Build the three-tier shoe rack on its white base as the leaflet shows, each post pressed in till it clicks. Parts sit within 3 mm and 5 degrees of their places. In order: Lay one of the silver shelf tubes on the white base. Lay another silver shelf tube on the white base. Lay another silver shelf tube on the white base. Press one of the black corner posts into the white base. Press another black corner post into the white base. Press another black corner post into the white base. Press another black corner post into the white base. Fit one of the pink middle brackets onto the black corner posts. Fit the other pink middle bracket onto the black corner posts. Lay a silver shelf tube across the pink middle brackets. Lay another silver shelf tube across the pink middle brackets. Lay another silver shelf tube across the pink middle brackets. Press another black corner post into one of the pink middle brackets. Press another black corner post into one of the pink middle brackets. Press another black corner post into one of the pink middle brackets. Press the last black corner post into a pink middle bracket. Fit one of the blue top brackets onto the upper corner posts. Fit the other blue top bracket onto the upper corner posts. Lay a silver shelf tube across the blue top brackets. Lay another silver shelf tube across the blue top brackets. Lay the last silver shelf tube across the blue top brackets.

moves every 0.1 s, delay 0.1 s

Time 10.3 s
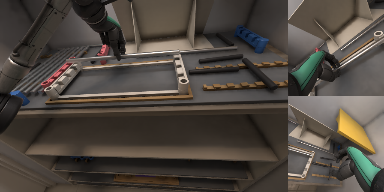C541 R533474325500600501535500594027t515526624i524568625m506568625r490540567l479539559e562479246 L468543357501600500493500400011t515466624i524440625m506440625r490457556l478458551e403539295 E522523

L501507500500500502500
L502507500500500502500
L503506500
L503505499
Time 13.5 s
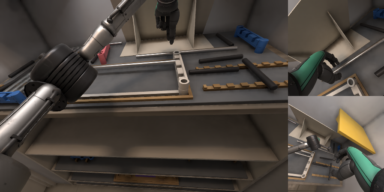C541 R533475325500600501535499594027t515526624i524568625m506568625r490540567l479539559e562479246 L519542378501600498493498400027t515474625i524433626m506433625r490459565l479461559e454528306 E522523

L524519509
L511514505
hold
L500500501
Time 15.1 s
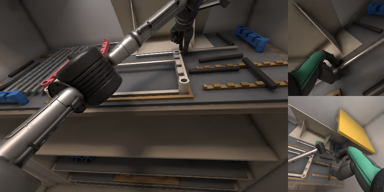C541 R533474324500600501535499594027t515526624i524568625m506568625r490540567l479539559e562478246 L530558382501600499494499400027t515474625i524433626m506433625r490459566l478461560e465530304 E522523

Lt500496500i500504500m500503500
Lt500494500i500506500m500505500
Lt500494500i500506500m500505500
Lt500493500i500506500m500505500
Lt500493499i500506500m500505500
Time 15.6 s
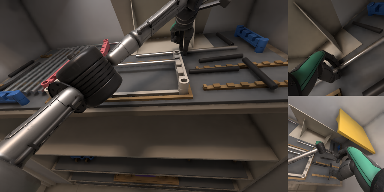C541 R533474324500600501535499594027t515526624i524568625m506568625r490540567l479539559e562478246 L530557382501600499494499400019t515471625i524438626m506437625r490459566l478461560e465530304 E522523

Lt500492499i500507500m500505500
Lt500497499i499502499m500505500
Lt501493498i499504498m500502499
Lt501487496i498506497m500503497r500500498l501499498
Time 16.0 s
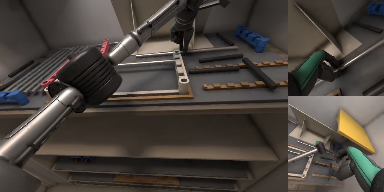C541 R533474324500600501535499594027t515526624i524568625m506568625r490540567l479539559e562478246 L530557382501600499494499400013t515469625i524442626m506442626r490459566l478461560e465530304 E522523

Lt502482494i498508497m500505496r500500497
L499501500t502482494m500506497r500500497l501499497
Lt502483495r500500497
Li499509497r500500497l501500498
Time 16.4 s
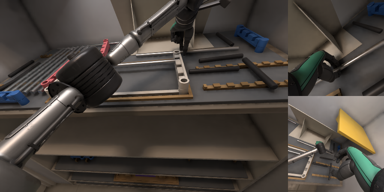C541 R533474324500600501535499594027t515526624i524568625m506568625r490540567l479539559e562478246 L530558382501600499493499400011t514467624i523442625m506441625r490459563l479460557e465530304 E522523

Lr500500497l500500498
hold
Lr500499497l500500498
L500493500
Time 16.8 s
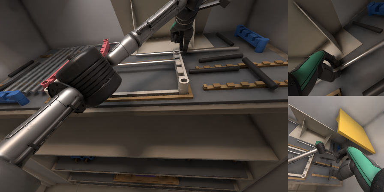C541 R533474324500600501535499594027t515526624i524568625m506568625r490540567l479539559e562478246 L530558382501600499494499400011t515467625i524442626m506441625r490459560l479460555e465530304 E522523

L500478500m499507497r500499498l500499498
L491466495502500500500
L475465485504500500500r500499498l500499498
L459473478505500500500
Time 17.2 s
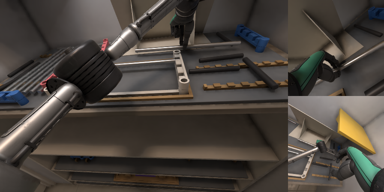C541 R533474324500600500535500594027t515526624i524568625m506568625r490540567l479539559e561478245 L529550382501600500494500400011t514467625i524442626m506441625r490458557l478459553e465527304 E522523

L451481473505500500500
L449486471504500500500
L449489469505500500500e441511499
L450489468505501500500e442508494
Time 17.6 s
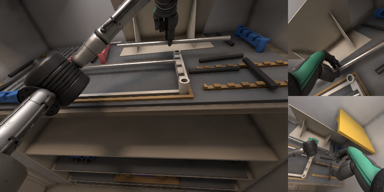C541 R533474324500600500535500594027t515526624i524568625m506568625r490540567l479539559e562478246 L512541372501600508494508401011t514467625i524442626m506441625r490458556l478459551e442533307 E522523

L449491468506501500500
L449494467506501499500
L449496467506500499500
L450497467506500499500
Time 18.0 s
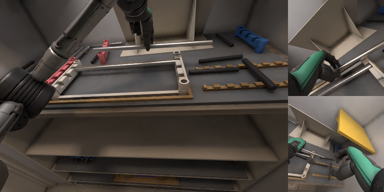C541 R533475325500600501535500594027t515526624i524568625m506568625r490540567l479539559e562479246 L492538360502598517493518402011t514467625i524442626m506441625r490458556l478459551e419537303 E522523

L450499468506500500500
L456504472505499500500
L468512480504499500500
L482514488503500500500
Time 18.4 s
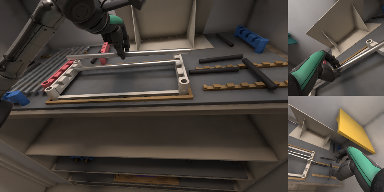C541 R533475325500600501535500594027t515526624i524568625m506568625r490540567l479539559e562479246 L473538347503596527494527404011t514467625i524442626m506441625r490458556l478459551e397539291 E522523

L493509495
hold
Lt504484495r499499500l500499500
hold
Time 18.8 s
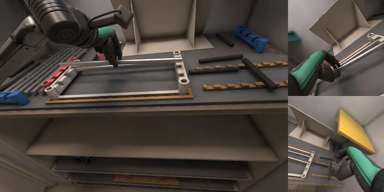C541 R533475325500600500535500594027t515526624i524568625m506568625r490540567l479539559e562479246 L468541344503596529494529405011t514467625i524442626m506441625r490458556l478459551e390538284 E522523

hold
hold
L500503499500499500500
L499506500500498500500
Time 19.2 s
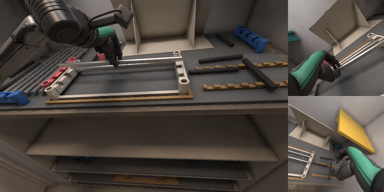C541 R533475325500600501535499594027t515526624i524568625m506568625r490540567l479539559e562479246 L468541344503596529494529405011t515468625i524442626m506441625r489457556l478458551e390538285 E522523

L499507500500497500500
L499504500
L500504499500499501500e499498500
L500506499500500503500
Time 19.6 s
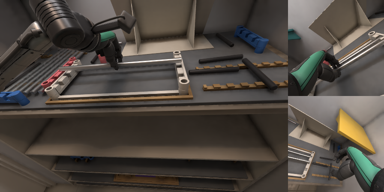C541 R533475325500600501535500594027t515526624i524568625m506568625r490540567l479539559e562479246 L468544344502596529496529404011t515468625i524442626m506441625r489457556l478458551e390539284 E522523

L500507500500500503500
L502507500500500502500
L502506499
L503505499
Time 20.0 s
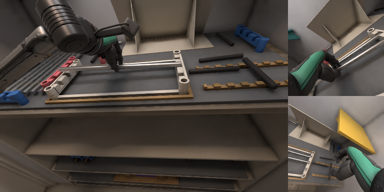C541 R533474324500600501535499594027t515526624i524568625m506568625r490540567l479539559e561478246 L468546344499596529496529404011t515468625i524442626m506441625r489457556l478458551e390539285 E522523

L502505499500500499500
L501506500500500497500
L500505500
L499504499500500498500
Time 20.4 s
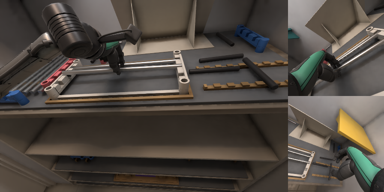C541 R533474324500600501535499594027t515526624i524568625m506568625r490540567l479539559e562478246 L468549344500596529496529404011t515468625i524442626m506441625r489457556l478458551e390539284 E522523

hold
hold
L500499500
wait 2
L500501500t501492498i499504499m500503499
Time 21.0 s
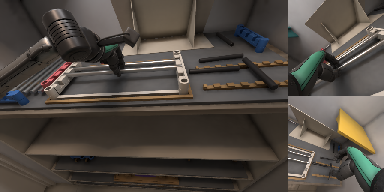C541 R533474324500600501535500594027t515526624i524568625m506568625r490540567l479539559e562478246 L468550344502596529497529404011t515468625i524442626m506441625r489457556l478458551e389539283 E522523

L500502500t500501500i500501500m500501500
Li500499500m500499500
L500498499t500501500i500498500m500498500
L500484496500499500500t500501500i500497500m500497500
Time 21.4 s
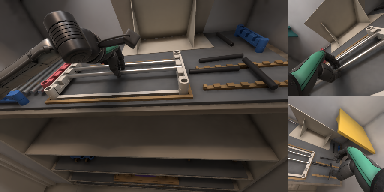C541 R533474324500600501535500594027t515526624i524568625m506568625r490540567l479539559e562478246 L468551344502596529497529404014t514470625i525441626m506440625r489457556l478458551e389539283 E522523

L499468495500498499500t500502500i500497500m500497500
L494458498501493498500t500506500i500492500m500493500r500502503l501502502
L487458504501488498500t501504500r501503504l500501503
L478467515502485496500i499496500r500502506l501502505
